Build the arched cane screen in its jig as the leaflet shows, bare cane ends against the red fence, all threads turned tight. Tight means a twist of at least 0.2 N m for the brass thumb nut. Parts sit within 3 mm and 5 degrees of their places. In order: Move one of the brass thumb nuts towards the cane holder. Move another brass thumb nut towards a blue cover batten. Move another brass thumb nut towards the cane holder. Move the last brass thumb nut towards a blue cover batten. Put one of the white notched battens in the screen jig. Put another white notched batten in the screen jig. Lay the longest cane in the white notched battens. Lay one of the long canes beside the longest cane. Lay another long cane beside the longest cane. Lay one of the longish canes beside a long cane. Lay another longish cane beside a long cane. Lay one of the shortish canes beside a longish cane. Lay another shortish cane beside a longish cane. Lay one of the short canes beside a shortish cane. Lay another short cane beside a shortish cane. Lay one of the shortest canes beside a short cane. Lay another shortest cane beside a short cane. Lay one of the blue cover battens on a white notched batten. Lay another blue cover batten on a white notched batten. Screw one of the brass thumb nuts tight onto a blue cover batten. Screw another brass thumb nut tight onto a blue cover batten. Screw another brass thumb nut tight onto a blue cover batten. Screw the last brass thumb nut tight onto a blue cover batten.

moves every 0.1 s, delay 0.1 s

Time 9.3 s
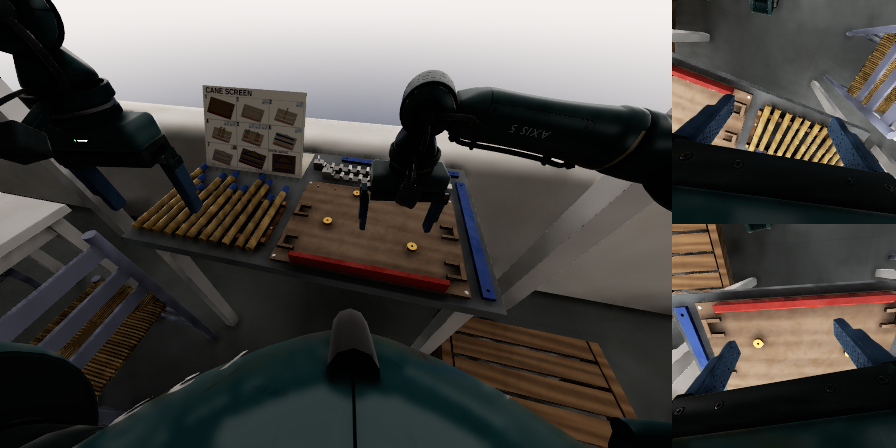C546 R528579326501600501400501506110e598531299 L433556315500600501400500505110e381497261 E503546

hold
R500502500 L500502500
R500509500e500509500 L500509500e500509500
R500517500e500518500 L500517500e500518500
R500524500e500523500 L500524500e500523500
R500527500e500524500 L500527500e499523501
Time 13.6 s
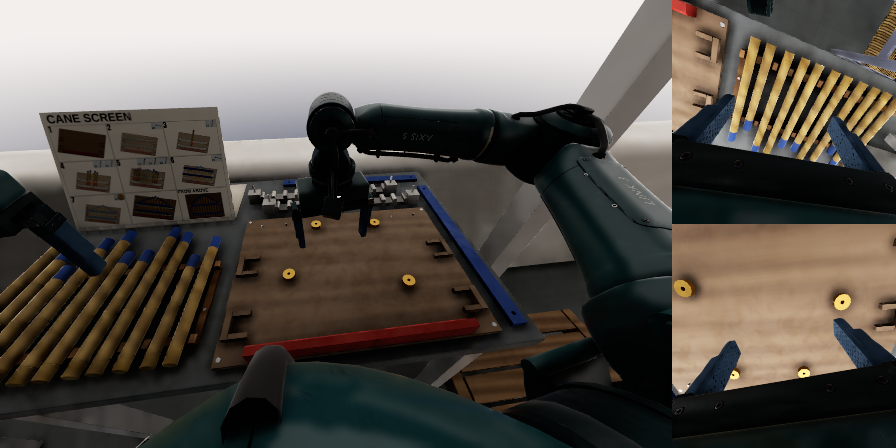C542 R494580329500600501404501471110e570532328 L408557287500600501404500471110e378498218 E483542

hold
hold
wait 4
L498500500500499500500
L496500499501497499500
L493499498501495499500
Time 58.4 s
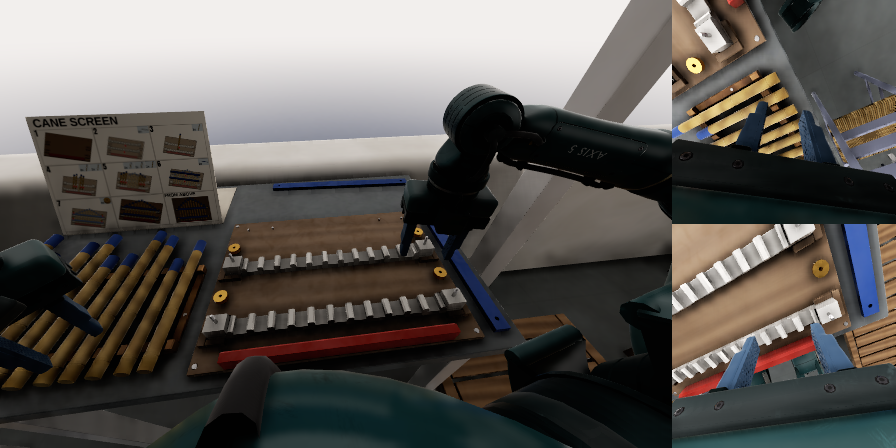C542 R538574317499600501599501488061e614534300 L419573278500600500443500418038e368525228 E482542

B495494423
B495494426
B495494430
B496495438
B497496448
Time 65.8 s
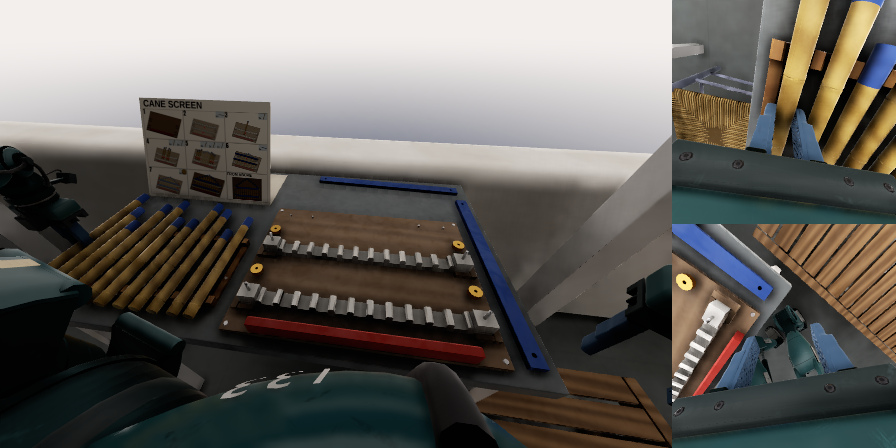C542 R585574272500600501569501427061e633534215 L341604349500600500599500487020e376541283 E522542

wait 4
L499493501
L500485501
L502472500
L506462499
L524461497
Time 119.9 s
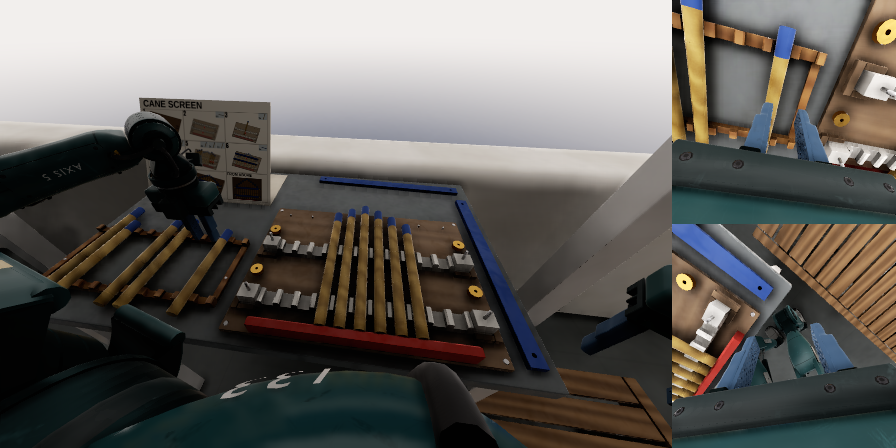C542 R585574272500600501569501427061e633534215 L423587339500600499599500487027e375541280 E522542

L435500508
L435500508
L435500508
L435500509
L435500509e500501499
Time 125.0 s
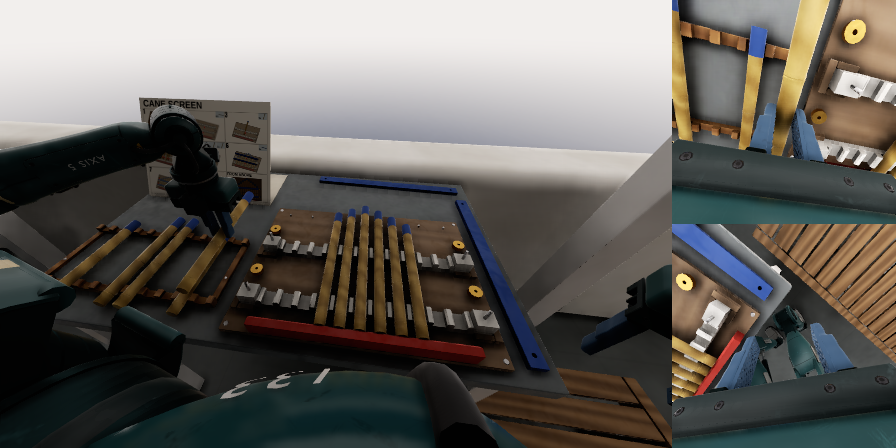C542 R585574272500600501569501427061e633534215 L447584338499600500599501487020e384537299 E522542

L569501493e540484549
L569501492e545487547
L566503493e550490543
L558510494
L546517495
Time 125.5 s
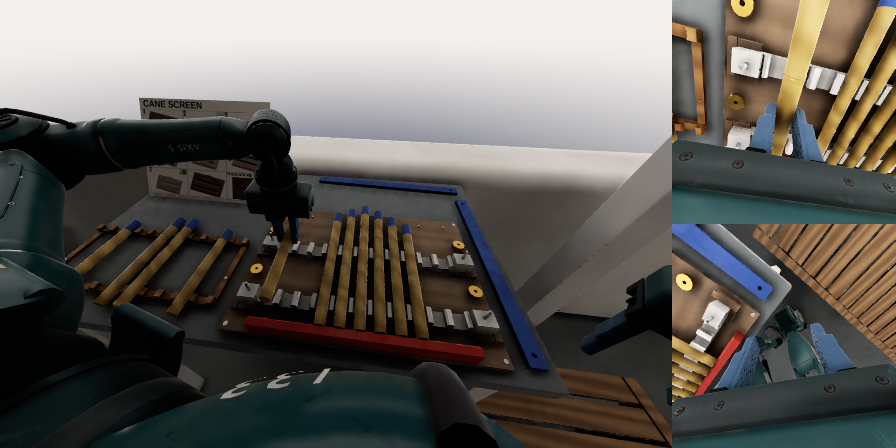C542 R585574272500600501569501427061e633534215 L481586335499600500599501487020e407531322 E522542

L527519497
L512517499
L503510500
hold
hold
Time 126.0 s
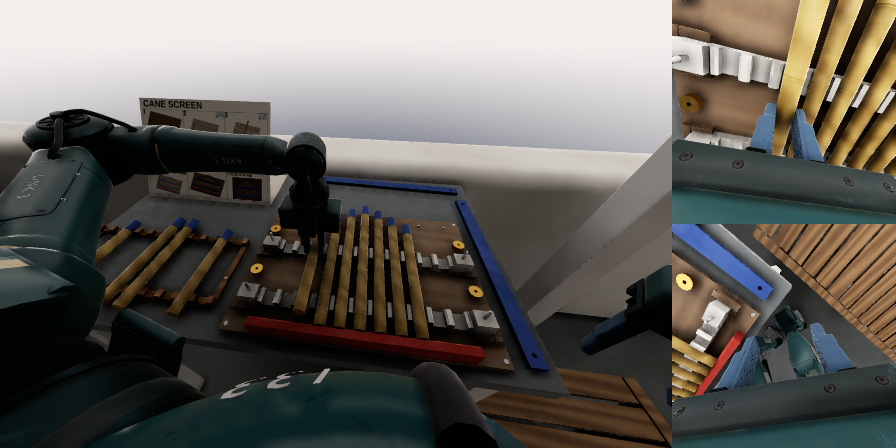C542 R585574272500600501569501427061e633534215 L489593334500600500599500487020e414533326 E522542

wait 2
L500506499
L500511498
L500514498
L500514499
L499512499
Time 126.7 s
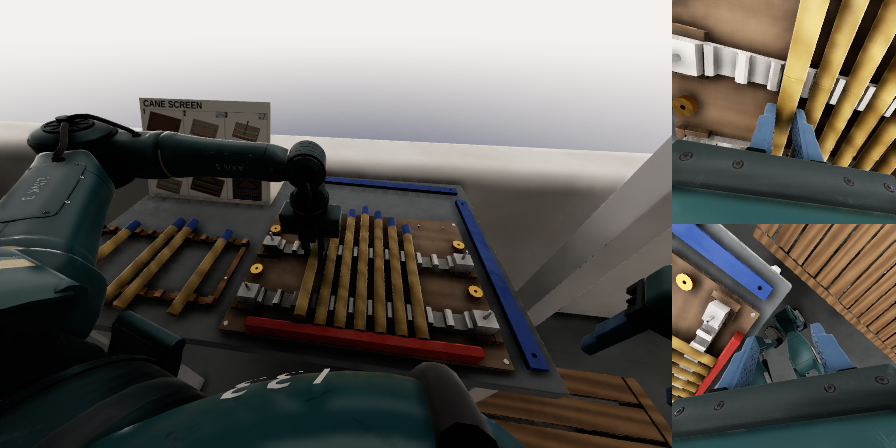C542 R585574272500600501569501427061e633534215 L489597333500600500599500487020e414535326 E522542

L499508499
L500504497
L500502496
L500501497
L499501498500500500510
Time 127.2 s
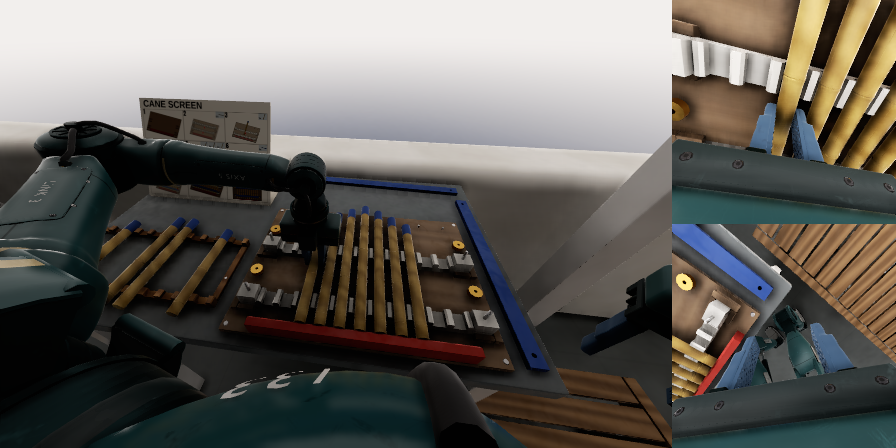C542 R585574272500600501569501427061e633534215 L489600332500600500599500487020e414536326 E522542

L499501498499500500507
hold
hold
hold
hold
L500494500
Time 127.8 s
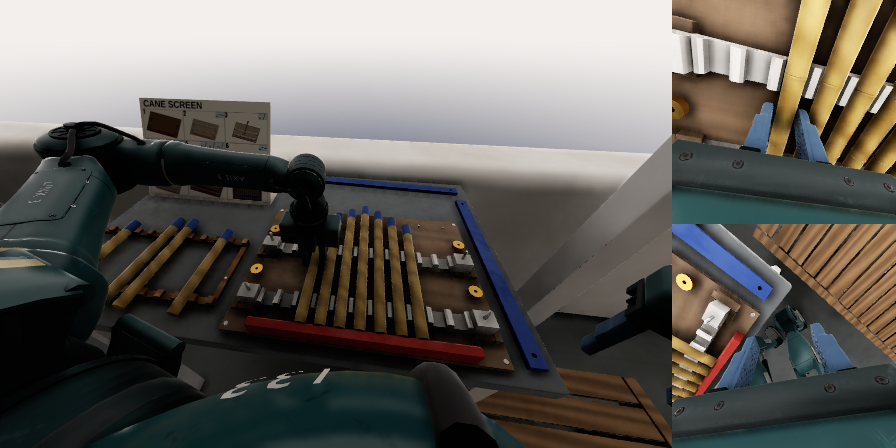C542 R585574272500600501569501427061e633534215 L488600332500600499599500487027e414536326 E522542

L500487500
L497475501
L490467501
L472472502e472489483
L453484504e459495472
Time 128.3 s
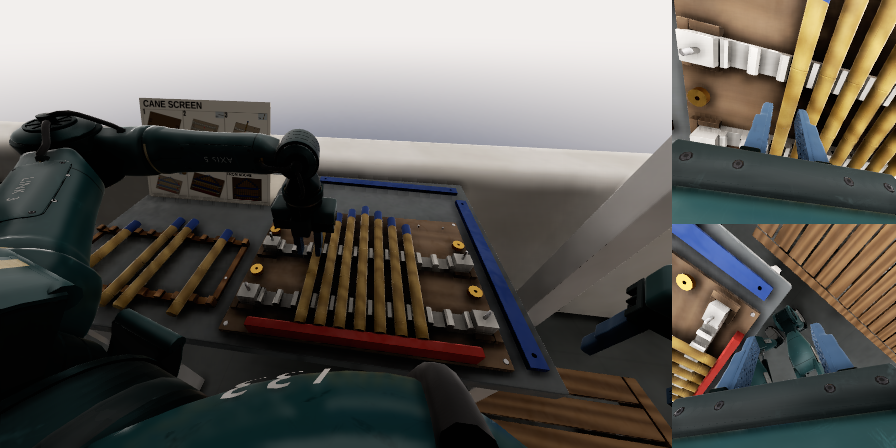C542 R585574272500600501569501427061e632534215 L483588332500600500599500487027e408532323 E522542

L441493505
L438498505500500500500
L438500506
L438500506
L438500505
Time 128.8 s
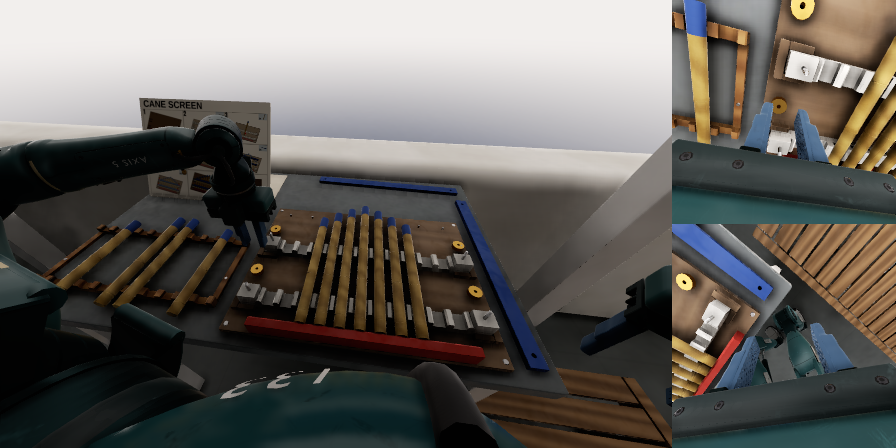C542 R585575272500600501569501427061e633534215 L451587335501600500599499487027e384536300 E522542

L438500506
L438500506
L438500506
L438500506501499501500e489511463
L440501506
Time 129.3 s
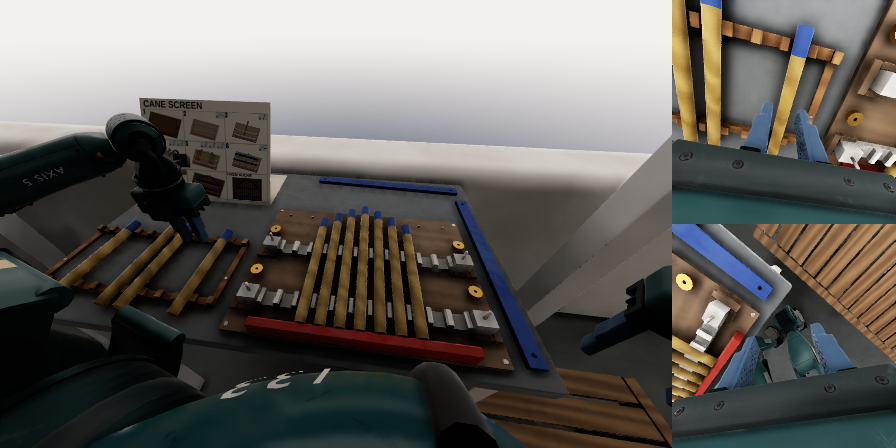C542 R585574272500600501569501427061e633534215 L418587338501600500599499488027e374542277 E522542

L447502504
L457503504
L472505503
L484507502
L493505501
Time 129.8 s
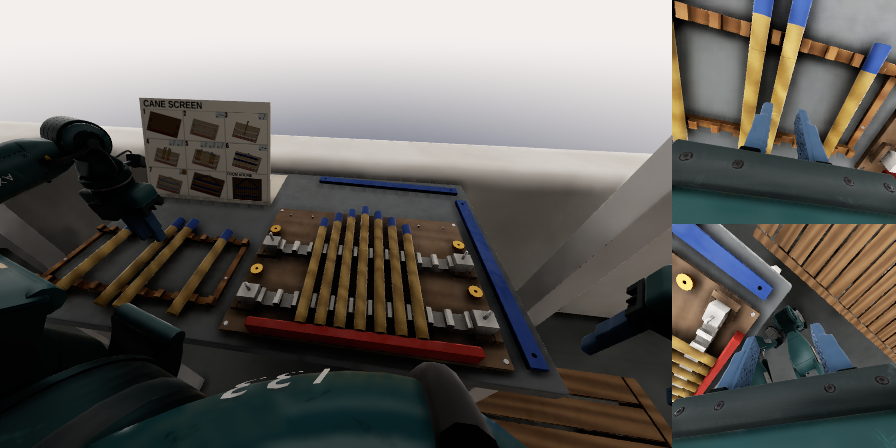C542 R585574272500600501569501427061e633534215 L398589340500600500599500488027e372543269 E522542

hold
hold
hold
L501504500
L501510500500501500500
L501518501
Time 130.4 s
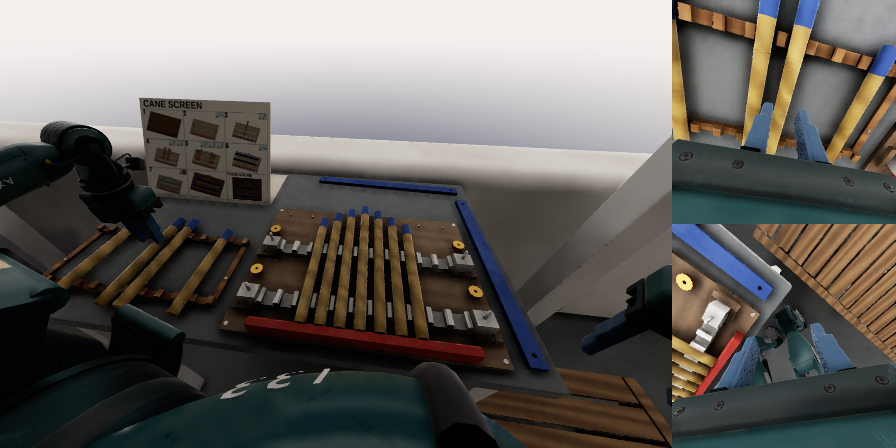C542 R585574272500600501569501427061e633534215 L398591340500600500599500488027e372543269 E522542

L501523501499501500500e500502500
L501524501e500504500
L500521501e500502500
L500517500
L500512500
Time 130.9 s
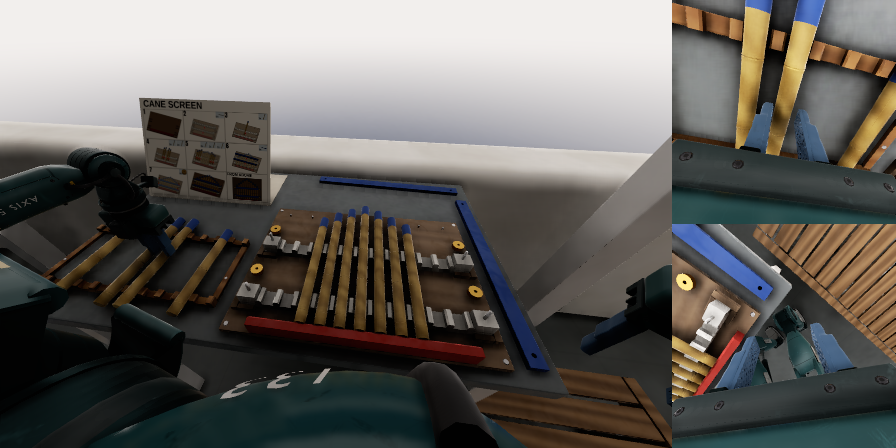C542 R585574272500600501569501427061e633534215 L398602340500600500599500487027e372544270 E522542

L500507500
L500502500
hold
L500499500500500500473
hold
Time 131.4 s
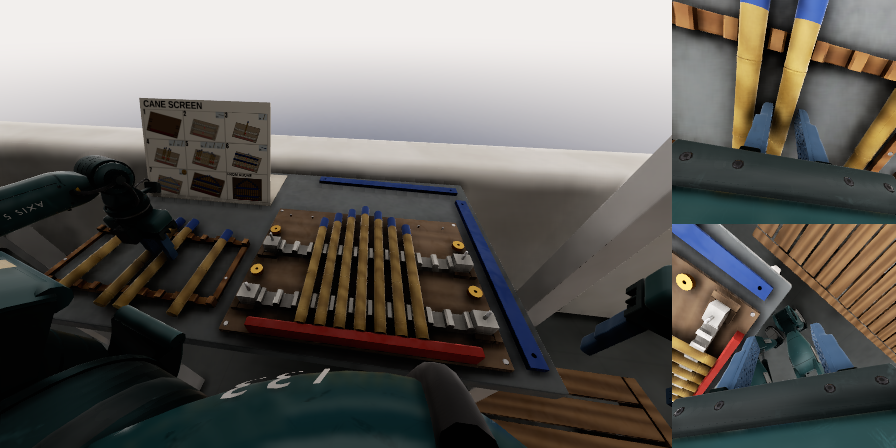C542 R585574272500600501569501427061e633534215 L398604340500600500599500487023e372544270 E522542

L500500500
hold
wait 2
L501493500
L501484500
L503470500
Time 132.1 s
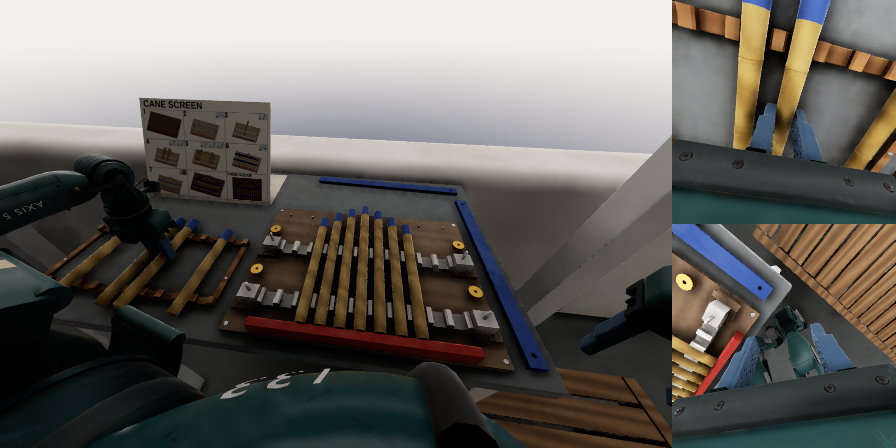C542 R585574272500600501569501427061e633534215 L398602340500600500599500487020e372543270 E522542

L508460499
L527462497500500500500
L548471495
L561485494
L566495493
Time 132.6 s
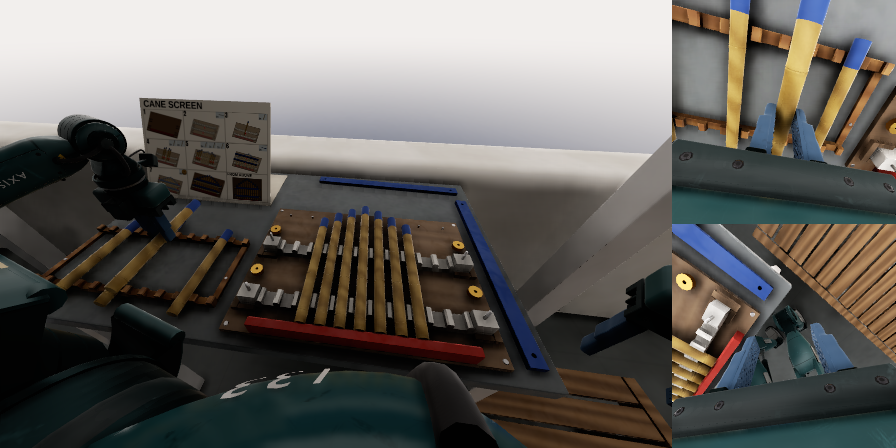C542 R585574272500600501569501427061e633534215 L412585339500600500599500487020e374541277 E522542

L568500492
L569500492
L569500492
Re500500499 L568501492e530487550
L568501493e537484551
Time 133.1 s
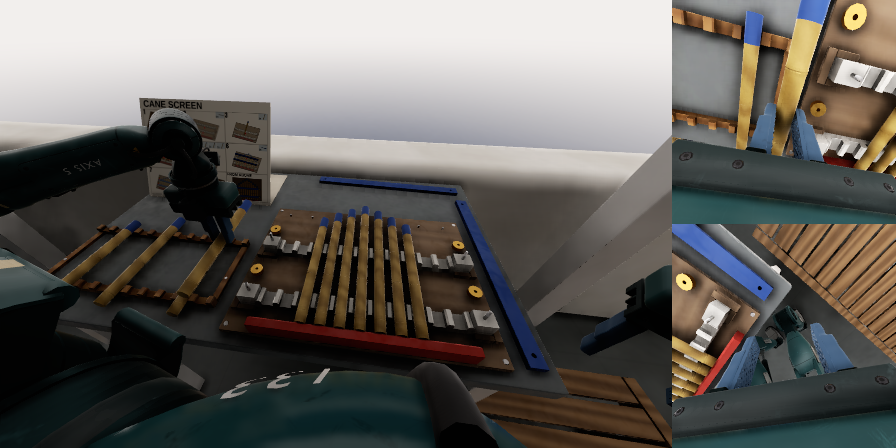C542 R585574272500600501569501427061e633534215 L448585334499600500599501487020e385536301 E522542

L568500493
L568500493
L569500493
L569500493
L569500493501500499500e566491532
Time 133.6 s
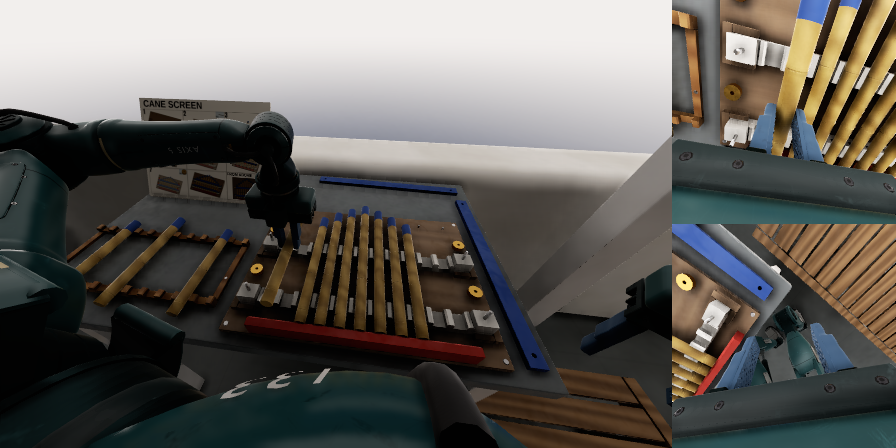C542 R585574272500600501569501427061e633534215 L484585330499600500599501487020e413530325 E522542

L568500493e566489524
L569500494
L568500494
L569500494
L569501493
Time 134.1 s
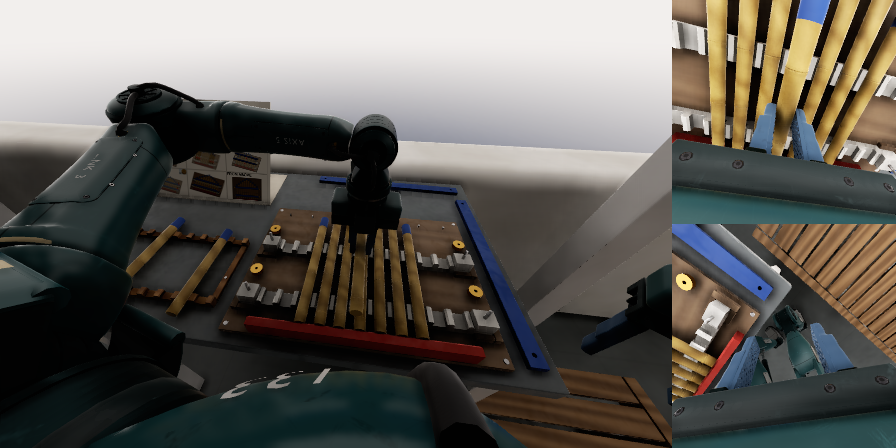C542 R585574272500600501569501427061e633534215 L520584326499600500599501487020e449527334 E522542

L567502494
L558509495
L546517496
L528519499
L513517501
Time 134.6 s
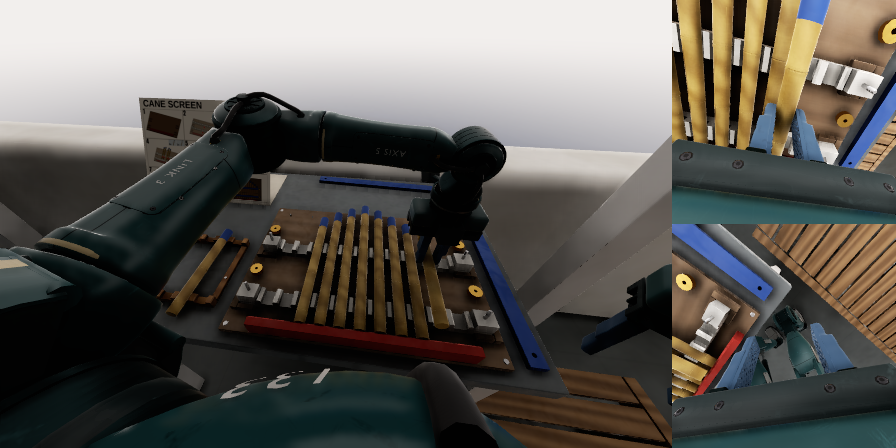C542 R585574272500600501569501427061e633534215 L550589323500600500599500487020e476530329 E522542

L503510502
hold
hold
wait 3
L499500501
hold
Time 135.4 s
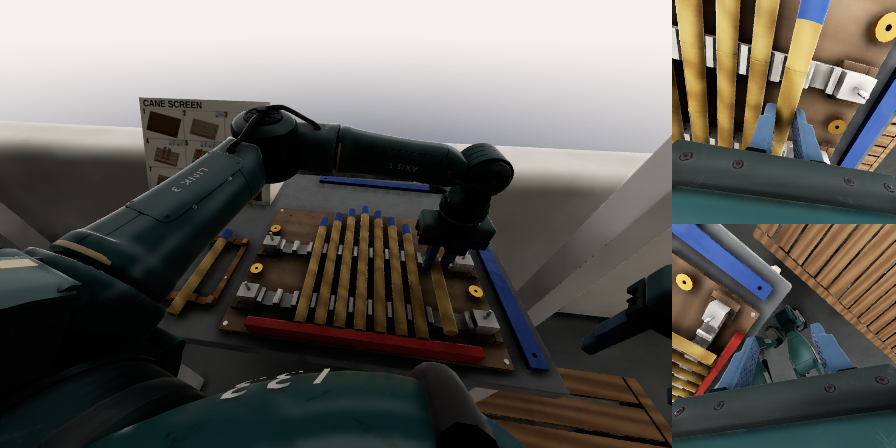C542 R585574272500600501569501427061e633534215 L551592323500600501599500487020e476532329 E522542

hold
hold
L500505500
L500511500499499500500
L500514499
L500514499
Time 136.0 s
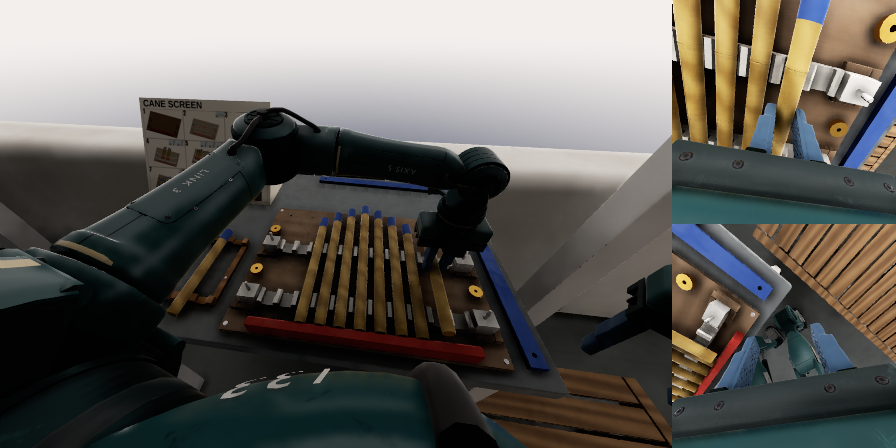C542 R585574272500600501569501427061e633534215 L551595323500600500599500488020e476534329 E522542

L500512499
L500508499
L500504498
L499502496
L499500496
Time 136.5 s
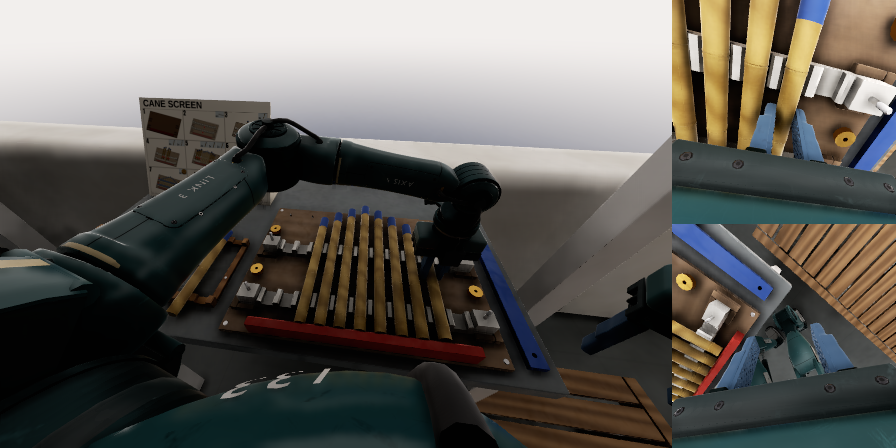C542 R585574272500600501569501427061e633534215 L551600322500600500599500488020e476536330 E522542

L500500498500500500510
L500500498500501500507
hold
L500500500500500500500
hold
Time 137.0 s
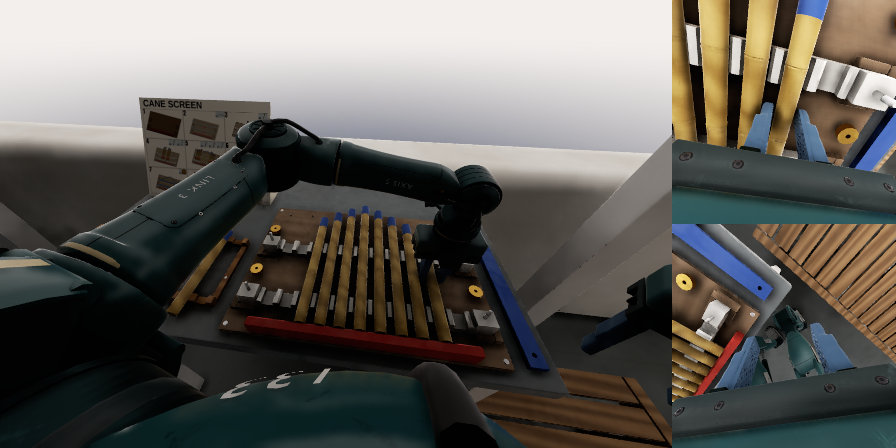C542 R585574272500600501569501427061e633534215 L551600321500600500599500487027e476536330 E522542

hold
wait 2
L500494500
L499486501
L495473501
L488466502
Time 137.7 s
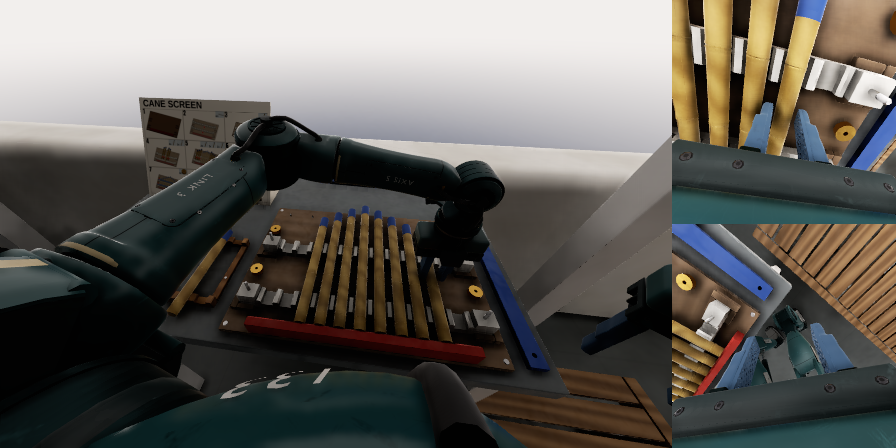C542 R585574272500600501569501427061e633534215 L550596322500600500599500487027e475533330 E522542

L469473504
L448486506
L437495508
L435498508e435496505
L435500507e436497499
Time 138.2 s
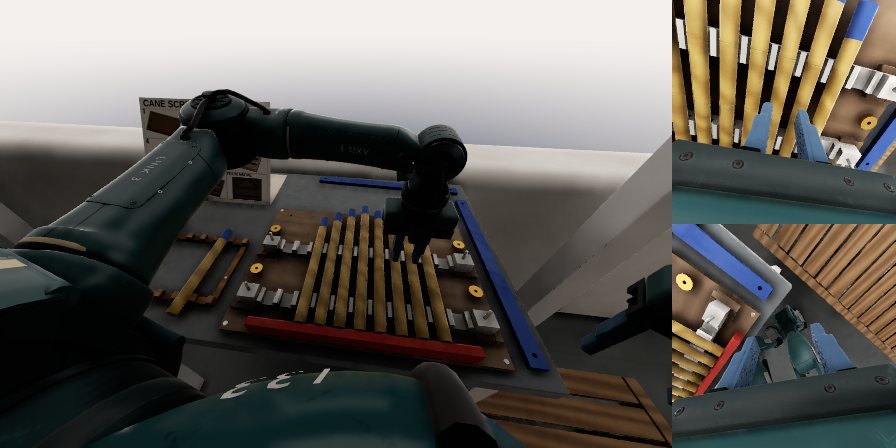C542 R585574272500600501569501427061e633534215 L528586324501600500599499487027e450528334 E522542

L434500507
L434501507
L435500508
L435500508
L435500508
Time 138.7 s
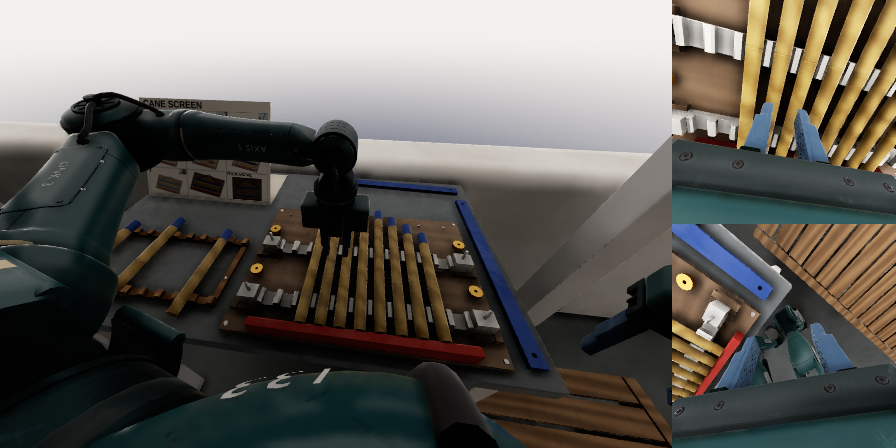C542 R585574272500600501569501427061e633534215 L494586328501600500599499487027e415530326 E522542

L435500507
L435500508e446506458
L435500508
L435500508500500501500
L435501508
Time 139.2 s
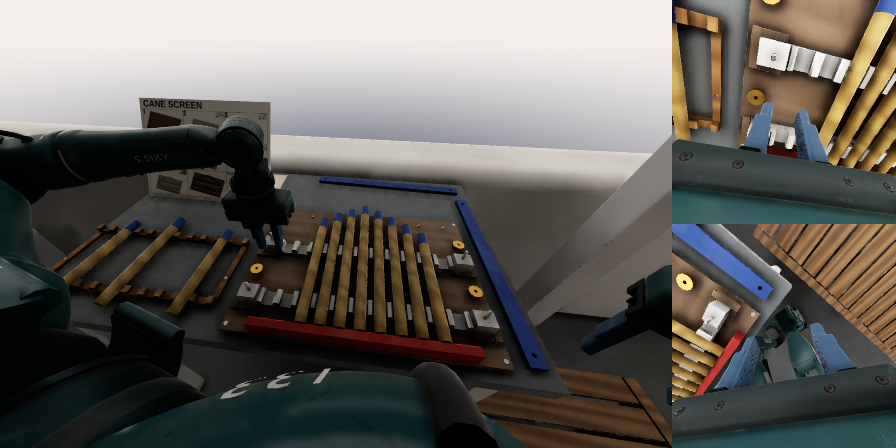C542 R585574272500600501569501427061e633534215 L460586332501600500599499487027e387535303 E522542

L435501508
L435500508
L435500508
L435500508
L434500508e491511466
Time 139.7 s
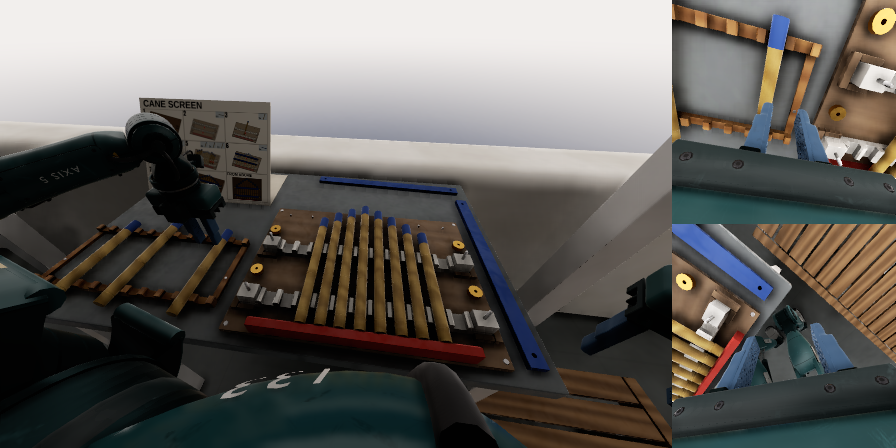C542 R585574272500600501569501427061e633534215 L426586337501600500599499487027e375541279 E522542

L435500508
L437500508
L444502507
L454504506
L469506505
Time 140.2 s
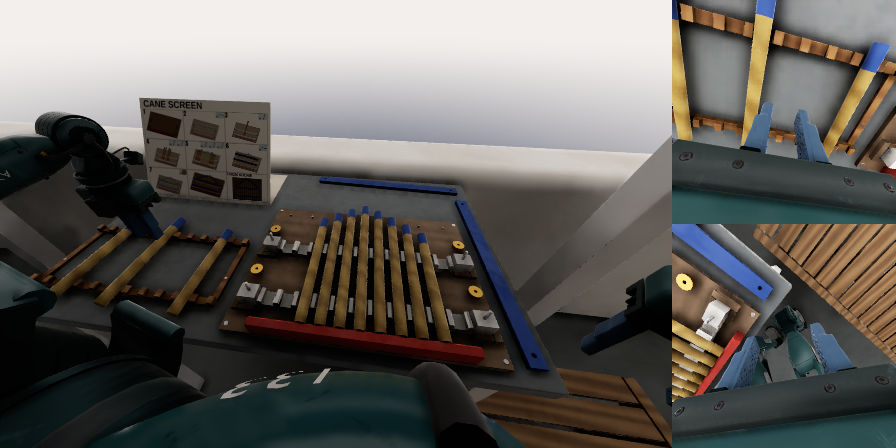C542 R585574272500600501569501427061e633535215 L394587340500600499599499487027e372544269 E522542

L482506503
L492504501
hold
hold
hold
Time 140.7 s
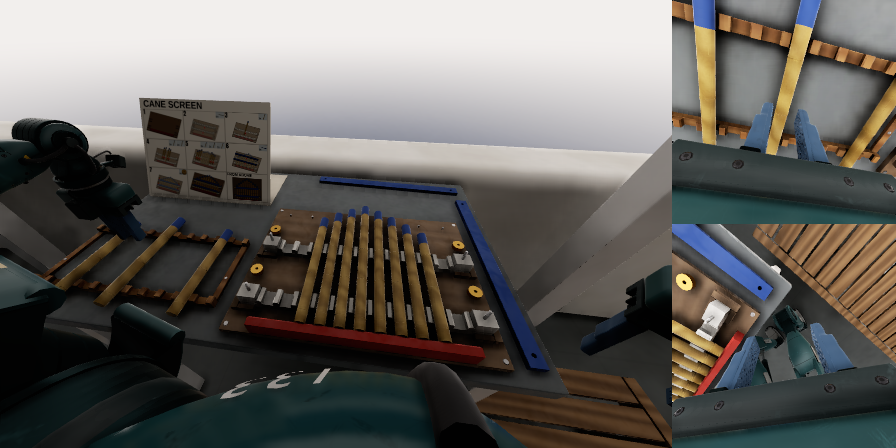C542 R585574272500600501569501427061e633535215 L387589341500600500599500487027e372544268 E522542

hold
hold
L501500500
hold
L501500500
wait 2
L500505500
L500511501
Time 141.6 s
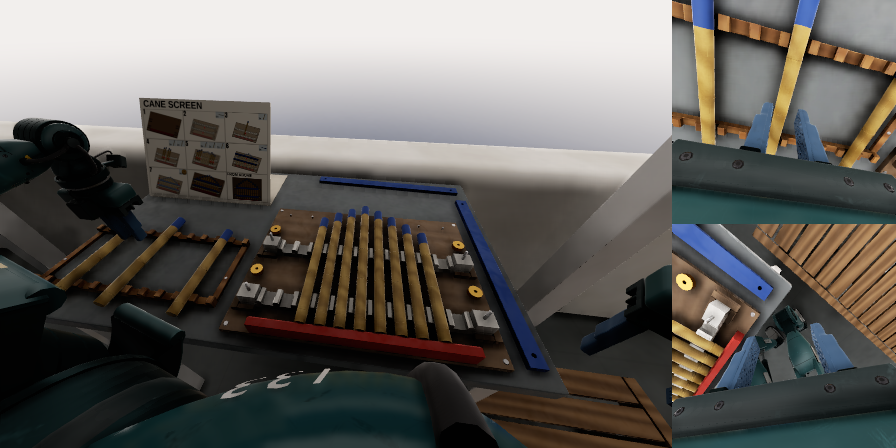C542 R585574272500600501569501427061e633534215 L387589341500600500599500487027e372543268 E522542

L501518501e500504498
L501523501
L501524500
L500523500
L500518500
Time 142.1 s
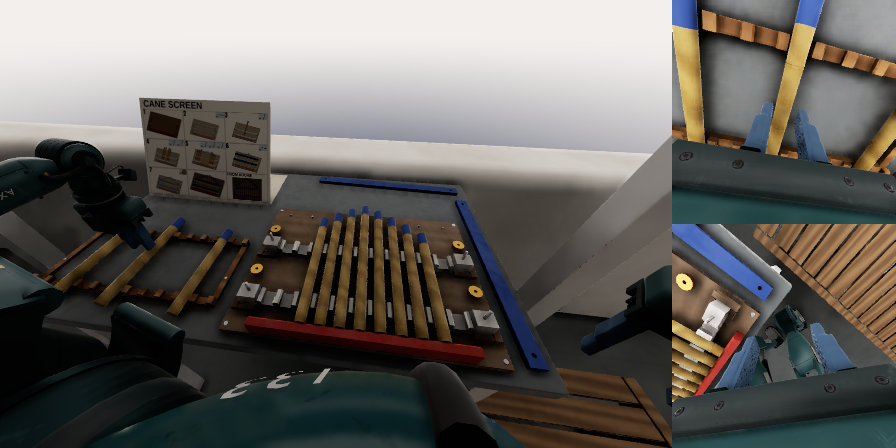C542 R585574272500600501569501427061e633535215 L387600341500600500599500487027e372544268 E522542

L500513500
L500506500
L500502500
hold
L500500499500500500473
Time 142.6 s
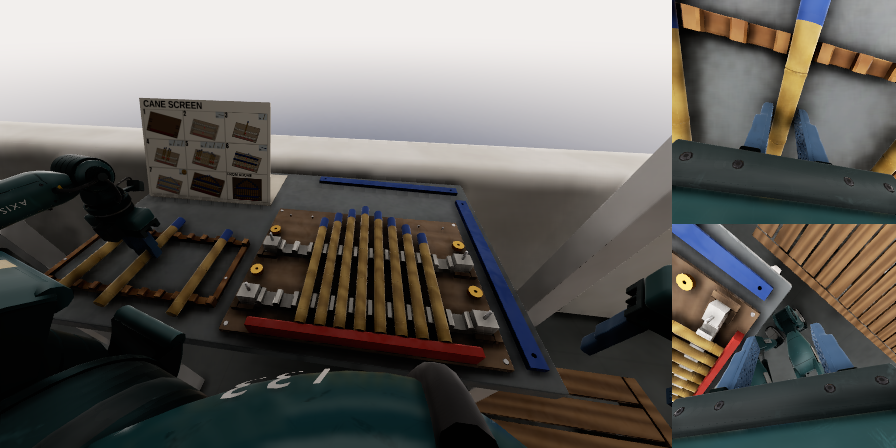C542 R585574272500600501569501427061e633535215 L387604342500600500599500487027e372544268 E522542

hold
hold
hold
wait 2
L500493501
L500485501
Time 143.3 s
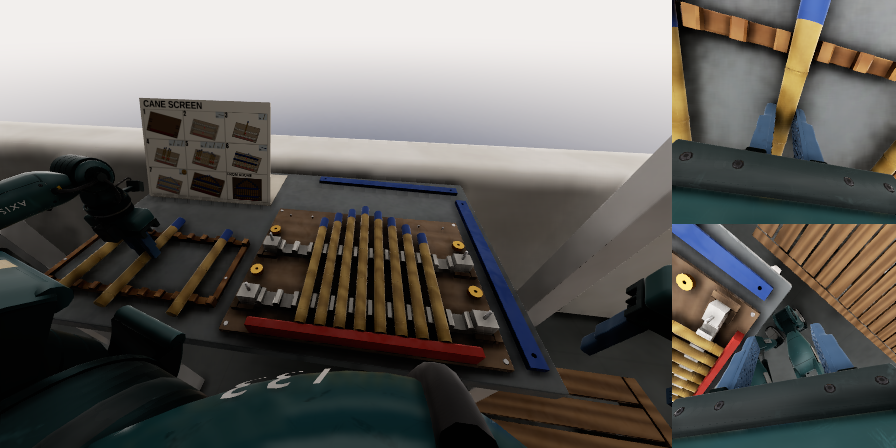C542 R585574272500600501569501427061e633534215 L387604341500600500599500487020e372544268 E522542

L502471500
L507461499
L525461498e501502506
L545469496500500500500e502501513
L559483495e503497518
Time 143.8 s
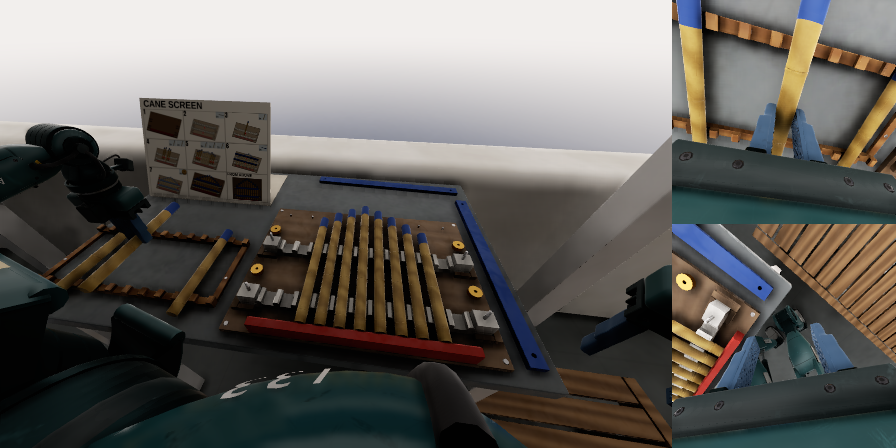C542 R585574272500600501569501427061e633535215 L395588341500600500599500487020e373544270 E522542

L564495494e505494524
L566500494e507493529
L567501493
L567500493
L568500494
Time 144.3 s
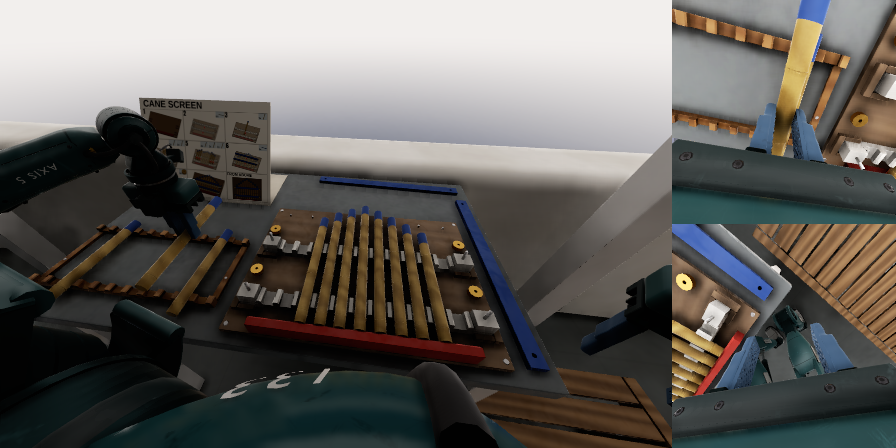C542 R585574272500600501569501427061e633534215 L428584338499600500599501488020e377539287 E522542

L568501494
L567501494
L567501494e537485549
L565503494
L555510495
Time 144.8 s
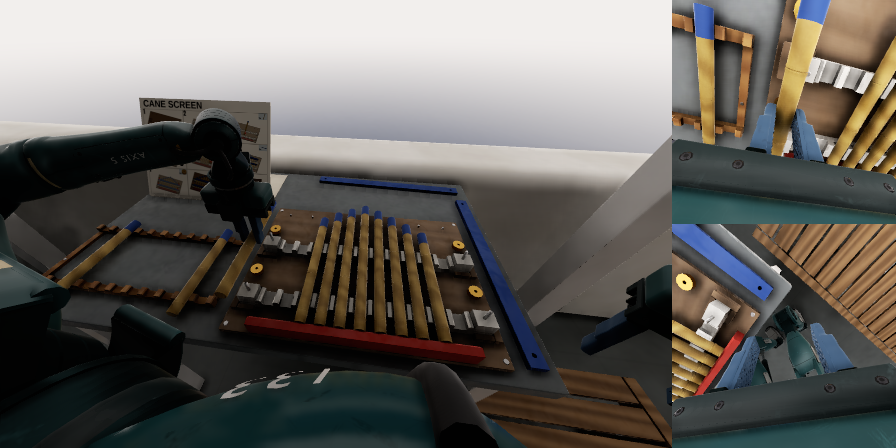C542 R585574272500600501569501427061e633534215 L464585334499600500599501487020e395532313 E522542

L543518496
L526520498
L511516499
L503509500
hold
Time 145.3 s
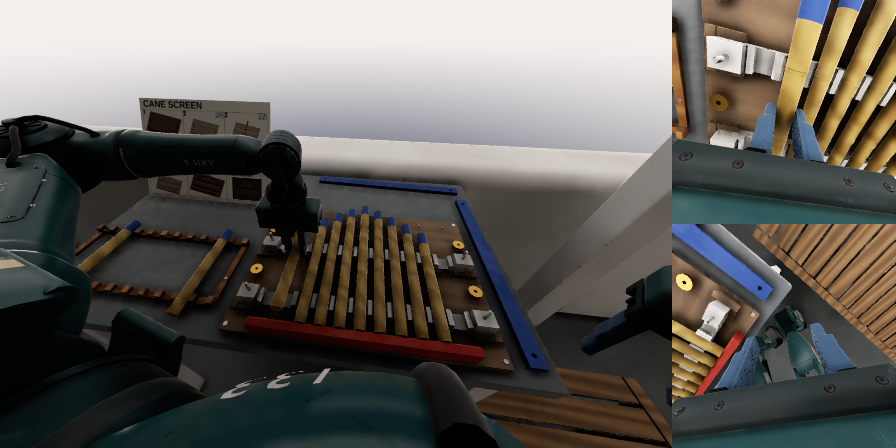C542 R585574272500600501569501427061e633534215 L479593333500600500599500488020e405534321 E522542

hold
hold
hold
L499500500
hold
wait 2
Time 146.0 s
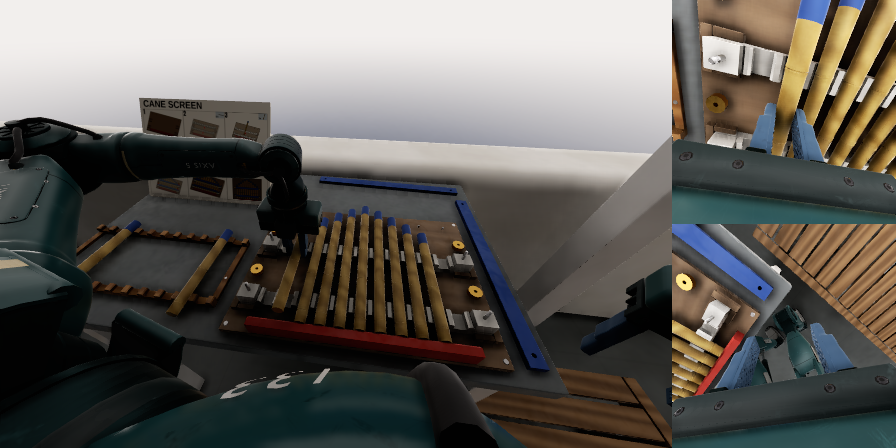C542 R585574272500600501569501427061e633535215 L479593333500600500599500487020e405534321 E522542

L500506500
L500512500500501500500
L500515500
L500514499
L500511499
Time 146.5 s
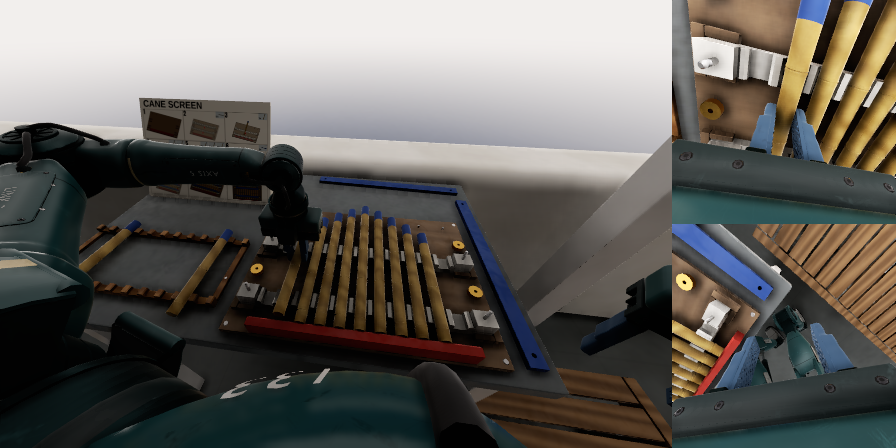C542 R585574272500600501569501427061e633534215 L479598333500600500599500487020e405536321 E522542

L500508498
L500504497
L499502496
L499500497
L500501498500500500510
